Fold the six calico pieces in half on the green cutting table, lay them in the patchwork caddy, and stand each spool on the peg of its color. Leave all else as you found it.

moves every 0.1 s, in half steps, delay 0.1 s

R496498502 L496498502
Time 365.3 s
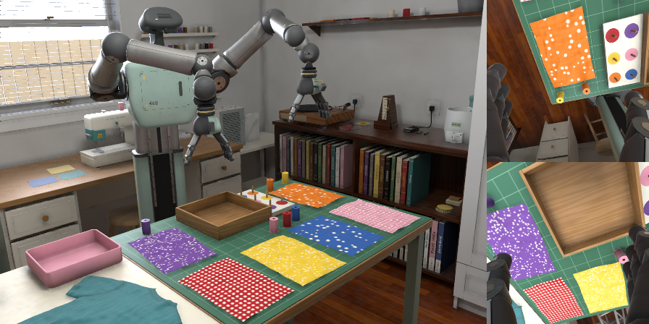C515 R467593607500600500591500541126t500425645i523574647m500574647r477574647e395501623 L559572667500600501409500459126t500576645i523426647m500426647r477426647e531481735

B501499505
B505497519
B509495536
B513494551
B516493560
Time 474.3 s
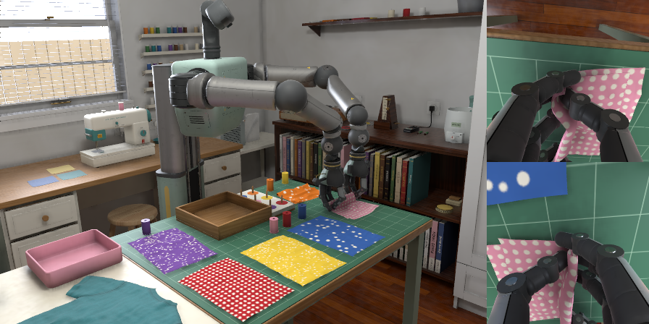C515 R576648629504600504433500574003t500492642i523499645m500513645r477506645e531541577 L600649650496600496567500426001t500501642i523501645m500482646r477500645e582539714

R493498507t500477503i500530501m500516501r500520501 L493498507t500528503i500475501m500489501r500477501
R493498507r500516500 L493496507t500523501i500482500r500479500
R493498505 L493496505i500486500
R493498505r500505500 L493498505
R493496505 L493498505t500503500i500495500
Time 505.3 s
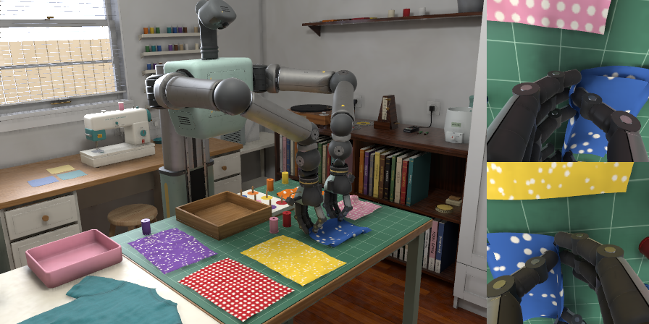C515 R547647580504600504433500574000t500480643i523496644m500498645r477512645e489536547 L572648601496600496567499426000t500513645i523504645m500496648r477504644e590543668

R491504509e504496502 L491506509
R495500505e502500502 L495502505
Re502502504
hold
hold
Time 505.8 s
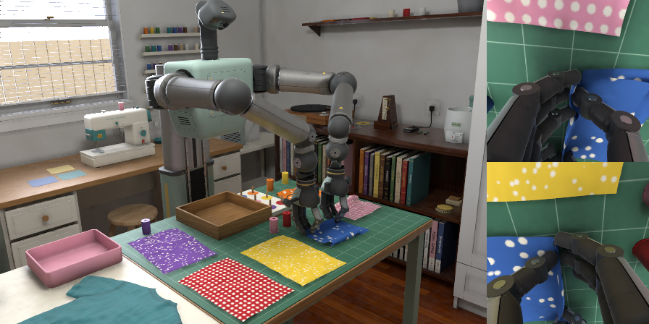C515 R546649582504600504433500574000t500480643i523496644m500498645r477512645e489535548 L571650603496600496567499426000t500513645i523504645m500496648r477504644e591544669

hold
L498498502
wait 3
Rt500502499i500502500m500500499r500501500 L496498502t500492496i500498500m500506497r500498500
R496498502t500498501i500514503m500512502r500507501 L495498505t500501498i500486502m500494499r500486502
R495496505t500493501i500524502m500520501r500513501 L495498505t500512499i500476502m500482499r500476502
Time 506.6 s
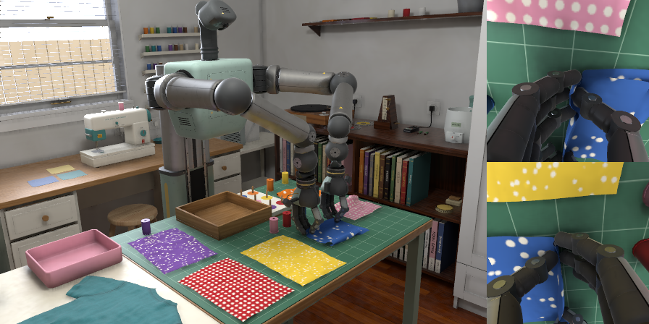C515 R546649582504600504433500574002t500480643i523499645m500500645r477513645e489535548 L570649603496600496567499426000t500512644i523501645m500495647r477501645e591544669

R495496505t500491502i500527502m500523501r500514501 L495498505t500516501i500474502r500473502
R495498505i500521500m500518500 L495498505t500515501i500479501m500482500
R495498505i500512500m500513500 L495498505r500488500
R495498505m500508500 L495498505t500504500
R495498505 L495496505
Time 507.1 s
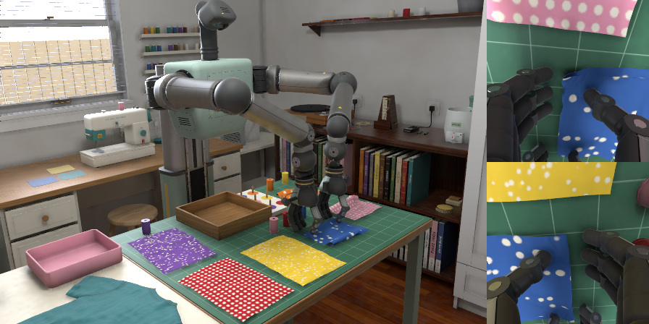C515 R545648583504600504433500574036t500472645i523526646m500526646r477527646e489535547 L569649604496600496567499426037t500528645i523473647m500473647r477474646e591544670

R493498505 L495496505
R493498505 L495498505
R495498505 L495498505
R496496504 L495496505
R496492504 L496492504502500500500
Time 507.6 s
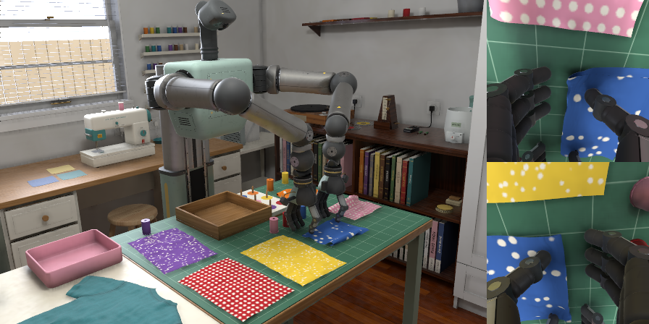C515 R544648584504600504433500574038t500471645i523527646m500527646r477527646e489535547 L569649605496600496567499426038t500528645i523473647m500473647r477473646e591543671

R496486502498500500500 L496486504
R496478502 L496478502
R496474502498500502500 L498474502
R496468500e502490504 L498468502502500498500e499476494
R496466500498500502500e500482502 L498464502
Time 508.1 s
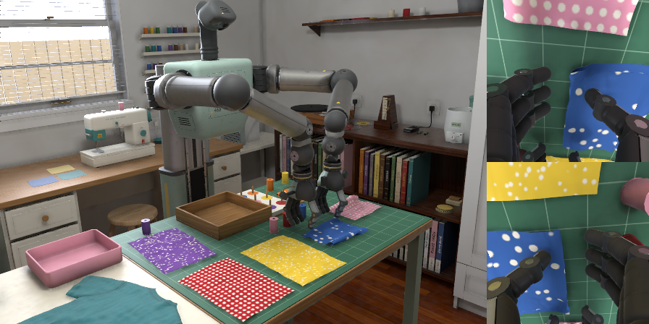C515 R543642584503600503433500574038t500471645i523527646m500527646r477527646e489532547 L568643606497600497567500426038t500528645i523473647m500473647r477473646e592540671

R496462498498500502500 L498462500504500496500
R496462500496500502500 L498464502504500496500
R498466500496500502500 L498466500504500498500
R498478500 L498476502502500498500
R498488500 L498488502
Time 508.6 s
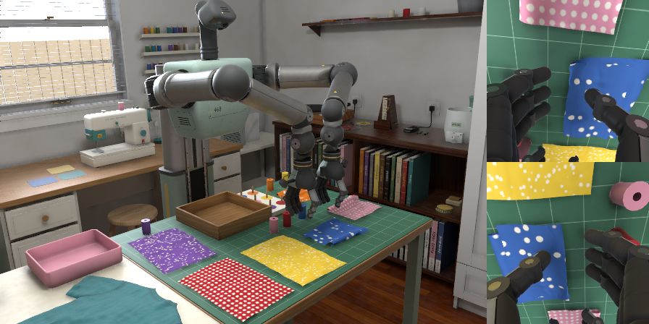C515 R543634584501600500433500574038t500471645i523527646m500527646r477527646e488526548 L569635606500600499567499426038t500528645i523473647m500473647r477473646e591534670

R498494500500500502500
hold
hold
R503506494 L503504494502500500500
R510512485 L509510487
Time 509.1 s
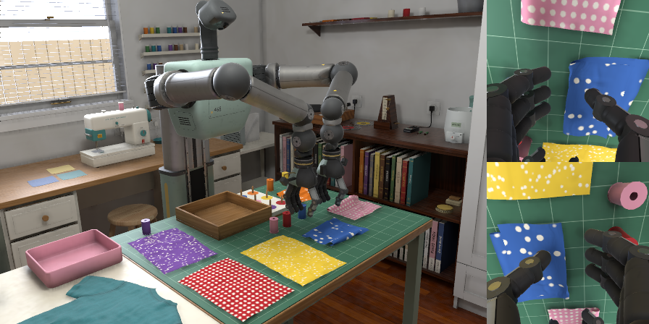C515 R544634583500600500433500574038t500471645i523527646m500527646r477527646e489526548 L569635605500600500567500426038t500528645i523473647m500473647r477473646e591534670

R519518476 L516520478
R525524469502500502500 L523526471500500502500
R528528466 L525528469502500502500
R526530469 L523528469
R521528473500500500500 L515528476500500500500
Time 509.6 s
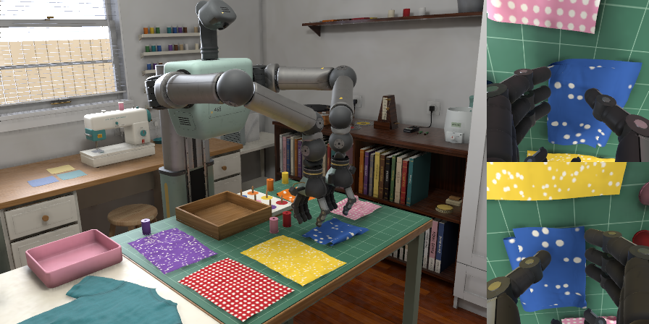C515 R551642574499600501433498574038t500471645i523527646m500527646r477527646e492531550 L576643597499600502567502426038t500528645i523473647m500473647r477473646e588539663

R514526482 L512526484
R507522491 L505522493
R500520498 L500520500
R498518500 L498516500
R498516500 L498514500
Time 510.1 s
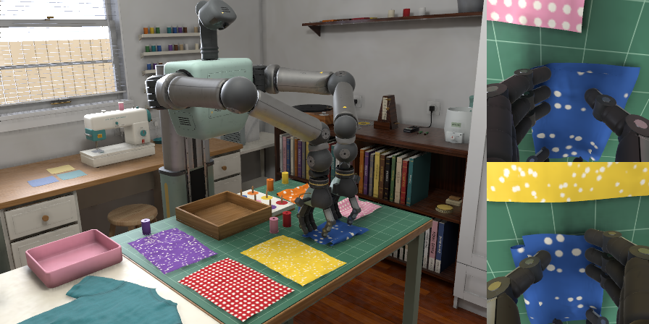C515 R553647573499600502433498574038t500471645i523527646m500527646r477527646e493536552 L577648596499600502567502426038t500528645i523473647m500473647r477473646e586542660

R498514500 L498512500
R498510502 L498510502
R498506502 L498506502
hold
hold
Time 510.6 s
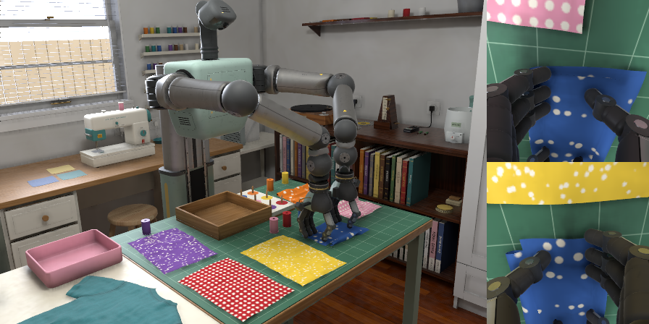C515 R553650572499600501433498574038t500471645i523527646m500527646r477527646e494537552 L577651596499600501567502426038t500528645i523473647m500473647r477473646e586544660

hold
L500500500
R502500500 L502500498
R504500498 L504500498t500501500
R507500495 L507500495
R509500493 L509500495i500501499
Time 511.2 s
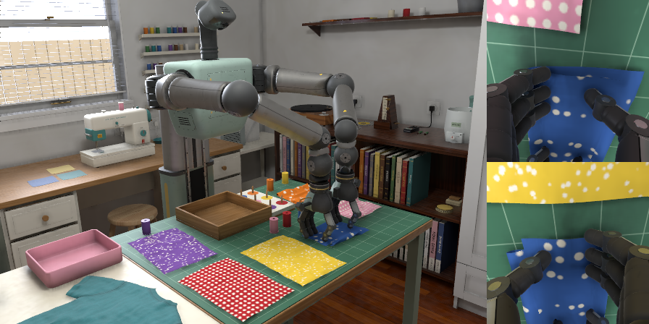C515 R554650572499600501433498574037t500472645i523527646m500527646r477527646e494538552 L578651595499600501567502426037t500528645i523472647m500473647r477473646e586544659

R509500493 L511500493
R509500493 L511500493t500502501
R509500493t500498501 L511500493
R509500493 L509500495
R511500493 L509500495t500503501i500499501m500501500
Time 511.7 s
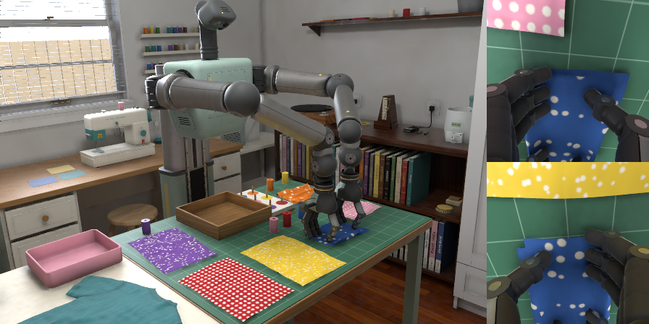C515 R557650570499600501433498574037t500473645i523527646m500527646r477527646e496538554 L581651593499600501567502426037t500528645i523474646m500472647r477473646e585544658

R511502493t500497501 L509500493
R509502493 L511500493
R507502493t500496501 L509500495t500503501
R507502493t500495501 L507500495
R505502495 L505500495
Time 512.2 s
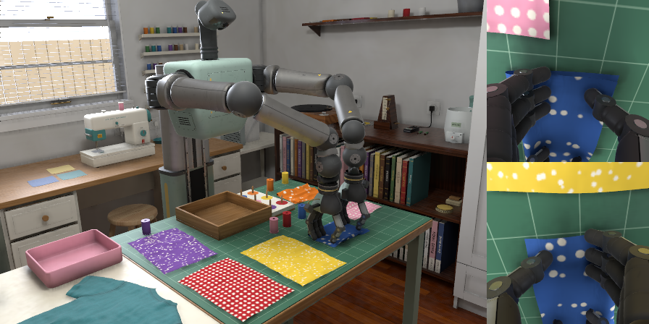C515 R560650568499600501433498574036t500473645i523527646m500527646r477527646e497539556 L584651591499600501567502426037t500528645i523473647m500473647r477473646e584544656

R504502498t500494501 L504500498t500503500
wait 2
L500500500
Rt500495501 Lt500503501
Rt500495501
hold
R498500500t500495501 L498498500
R498496500 L500496500
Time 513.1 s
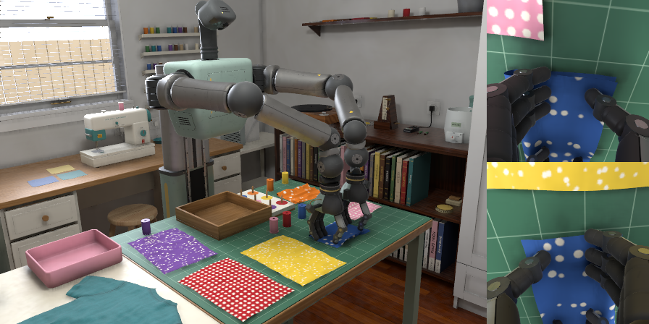C515 R560650568499600501433498574039t500471645i523527646m500527646r477527646e498539556 L584651591499600501567502426038t500529645i523473647m500473647r477473646e584544656

R498490500 L500490502
R496484500e504484502 L498482502t500502500
R496476500t500502500e502480502 L496474502t500499500
R496468500t500504499e498484498 L496468504t500498499
R494464501e496482496 L498464504500500498500e502478500
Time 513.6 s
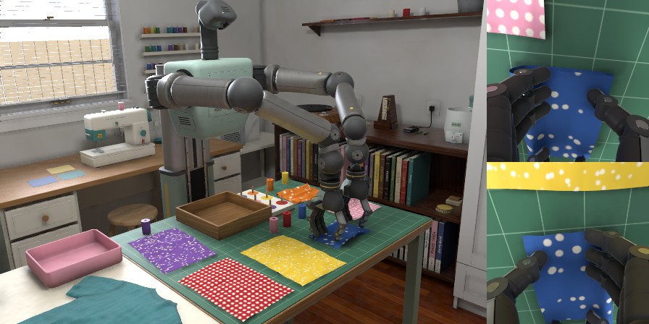C515 R560645567499600501433498574041t500469645i523527646m500527646r477527646e497535555 L585646591499600501567502426039t500530645i523473647m500473647r477473646e585541657

R498458500498500498500 L500460502498500498500e504470504
R498456500 L498458500t500499500e504472504
R498460500 L496458502e502480504
R496468502 L498466502
R498476500500500498500 L498476502500500498500
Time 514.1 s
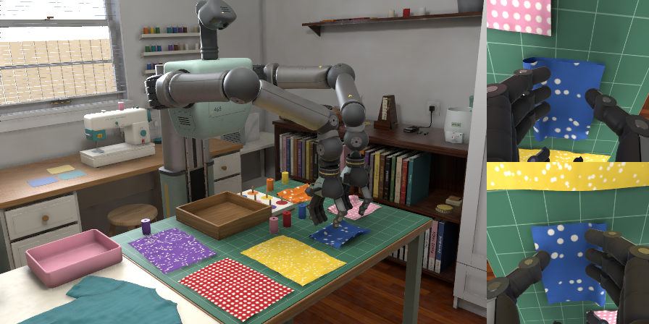C515 R560635567500600500433500574039t500471645i523527646m500527646r477527646e495528554 L585636591500600500567500426038t500529645i523473647m500473647r477473646e586534659

R498488500 L498488500
hold
R498498500 L498498500
hold
B500500499
B500496489
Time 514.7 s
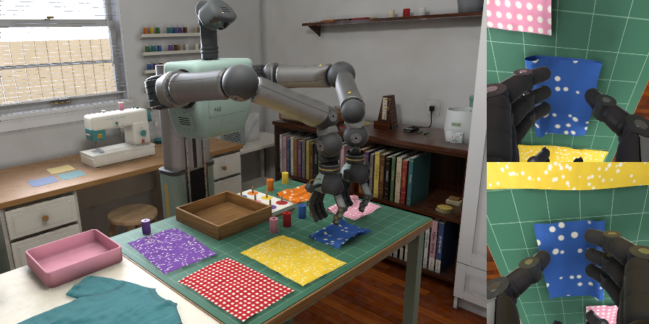C515 R560634567500600500433500574038t500471645i523527646m500527646r477527646e494527553 L585635591500600500567500426038t500529645i523473647m500473647r477473646e586534659

B499490472
L494498497500500500500 B499485456
B498481445
B498480442
B499482448
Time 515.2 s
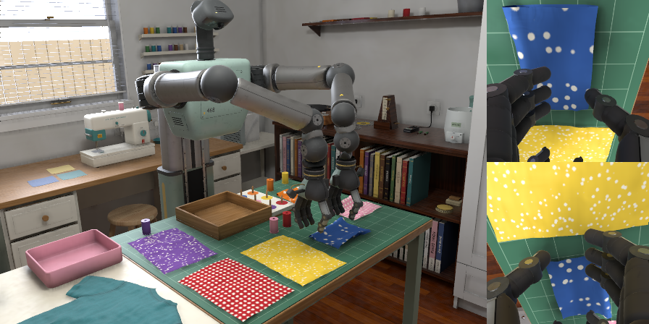C515 R539634549500600500444500583038t500471645i523527646m500527646r477527646e469527544 L567635569500600500556500417038t500529645i523473647m500473647r477473646e577534633

B499487462
B499493480
R505498507
hold
hold
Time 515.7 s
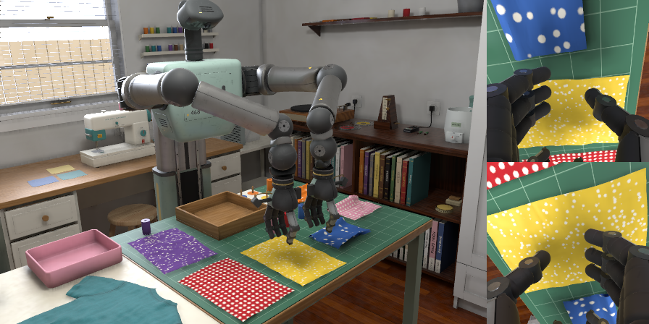C515 R524634539501600500452500588038t500471645i523527646m500527646r477527646e457527541 L554634556500600500548500412038t500529645i523473647m500473647r477473646e571534622

hold
hold
hold
hold
hold
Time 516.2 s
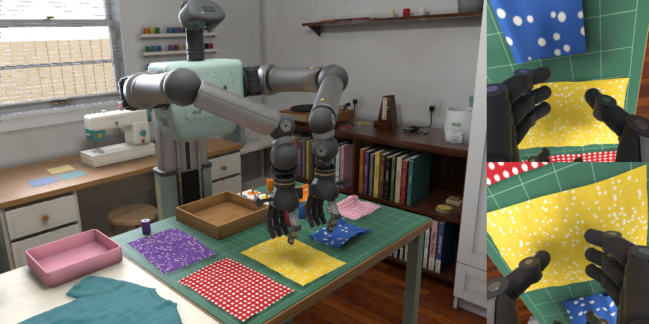C515 R524634539500600500452500588038t500471645i523527646m500527646r477527646e457527541 L554635556500600500548500412038t500529645i523473647m500473647r477473646e571534622

R498498502t500499500i500502500m500501500r500501500 Lt500501500m500499500
R496498500t500496500i500505500m500505500r500505500 L498498502t500504500i500496500m500496500r500496500
R494498499500498500500t500492500i500508500m500508500r500508500 L496498502t500508500i500493500m500492500r500492500
R494498499t500489500i500510500m500510500r500510500 L495498505500498500500t500510500i500490500m500490500r500490500
R492500499500498500500t500488500i500511500m500511500r500511500 L493498505t500512500i500489500m500488500r500489500
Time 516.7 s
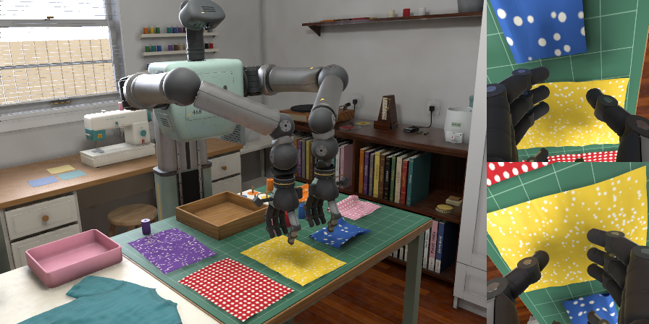C515 R523634538500600500451500587048t500467645i523532647m500532647r477533647e457527540 L554635556500600500548500412047t500533645i523468647m500468647r477468646e572534622

R492500499500496500500t500488500i500512500m500512500r500512500 L493500505500498500500t500512500i500488500m500488500r500488500
R492500499t500487500i500512500m500512500r500512500 L490500503500496500500t500513500i500488500m500488500r500488500
R492500499500496500500t500487500i500512500m500512500r500512500 L490500503500496500500t500513500i500488500m500488500r500488500
R490502497500496500500 L488502503500496500500t500510500i500491500m500491500r500491500
R490502497500496500500i500505500m500505500 L488502503500496500500
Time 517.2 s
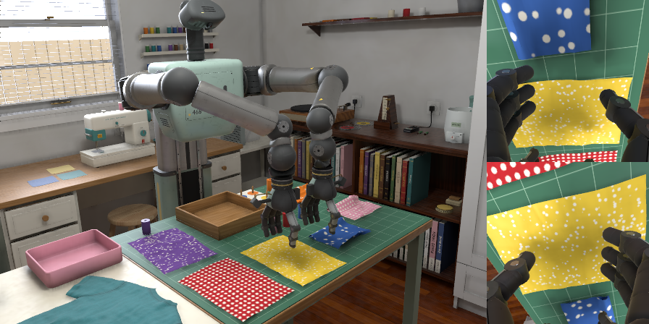C515 R522634538500600500449500586082t500449645i523550647m500550647r477550647e455527540 L552635557500600500551500414081t500550645i523451647m500451647r477451647e571534622

R490502497500496500500 L486502502500496500500
R490502497500494500500 L486502502500496500500
R490504497500494500500 L486504502500494500500r500499500
R490504497500494500500 L486504502500494500500
R488504497498494500500 L486504502500494500500
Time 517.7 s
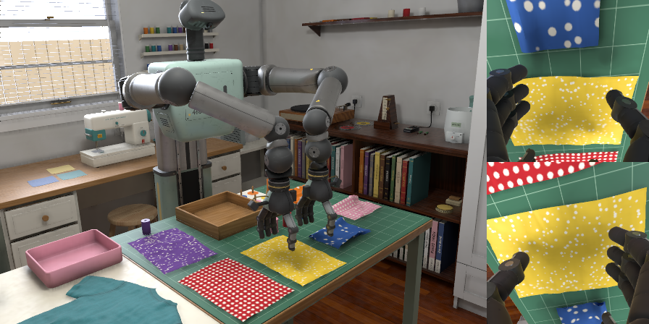C515 R519635536500600500445500583089t500446645i523553647m500552647r477552647e454527539 L549636557500600500555500416088t500554645i523448647m500448647r477447647e571536621

R488506497498494500500 L486504502500496500500
R490506497500496500500 L484504502500496500500
R489508495500496500500 L484506500500494500500
R487512495500494500500 L484508500500494500500
R487518495502492500500 L484510500500494500500
